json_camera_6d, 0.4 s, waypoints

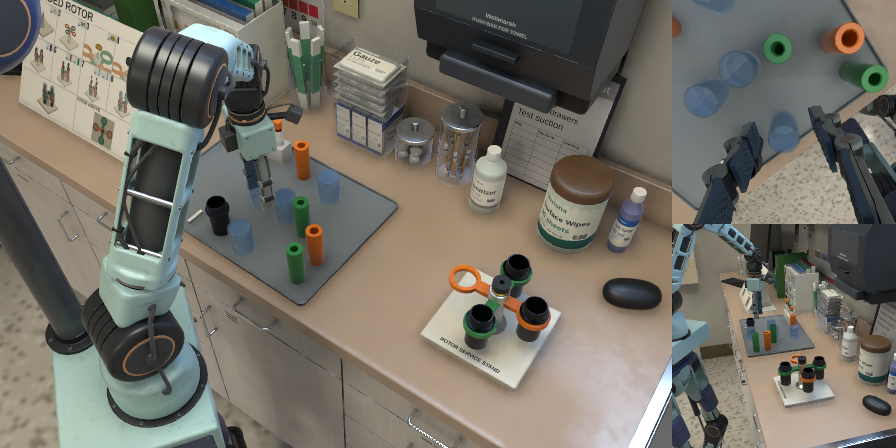R -144 -64 1287, 4 67 75, 47 65 -60, 55. Base. Camera 1077, -3 -66 -75
{"arm": {"position": [-0.144, -0.064, 1.287], "rotation": [0.882, -0.372, 0.290, 0.470, 0.647, -0.600], "gripper": 0.055}, "base": [0.000, 0.000, 0.000]}

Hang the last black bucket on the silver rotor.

{"arm": {"position": [-0.237, -0.074, 1.325], "rotation": [0.871, -0.384, 0.307, 0.491, 0.645, -0.586], "gripper": 0.055}, "base": [0.000, 0.000, 0.000]}
